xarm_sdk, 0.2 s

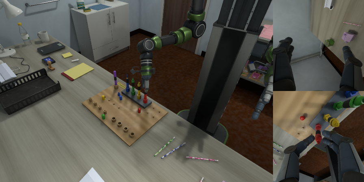R 404 -282 143, -1 -1 -100, -76 -65 1, 19, tips 0 -19 146, 12 17 147, -12 18 147. L 546 223 405, 86 0 -51, -51 0 -86, 126, tips 0 75 145, 12 -74 147, -12 -74 147. Base. Camera 1047 142 775, -60 -46 -65, -60 80 -1
right.set_servo_cartesian([404.1, -282.1, 142.6, 179.2, -0.1, -49.4])
right.set_gripper_position(129)
right.move_thumb(0.0, -18.7, 145.6)
right.move_index(11.5, 17.4, 146.7)
right.move_middle(-11.5, 17.8, 146.9)
left.set_servo_cartesian([545.8, 222.6, 405.5, -120.8, 0.0, -89.9])
left.set_gripper_position(850)
left.move_thumb(0.0, 75.2, 145.4)
left.move_index(11.5, -74.1, 146.5)
left.move_middle(-11.5, -74.1, 146.5)
base.move(0.0, 0.0, 0.0)

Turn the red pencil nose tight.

right.set_servo_cartesian([405.3, -281.8, 143.6, 179.6, 0.4, -12.1])
right.set_gripper_position(137)
right.move_thumb(0.0, -18.5, 145.3)
right.move_index(11.5, 18.3, 146.8)
right.move_middle(-11.5, 17.7, 146.7)
left.set_servo_cartesian([545.8, 222.4, 405.6, -120.8, 0.0, -89.9])
base.move(0.2, 0.0, 0.0)
